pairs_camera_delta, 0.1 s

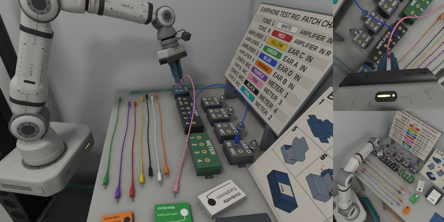R 48 -123 801, 27 91 31, -64 41 -65, 10. Camera 1281, -1 -85 -53

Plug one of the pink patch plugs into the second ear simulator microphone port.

position x=+11 y=-3 z=-18 rotation rx=-4.8 ry=-1.1 rz=-8.4 grip=-10
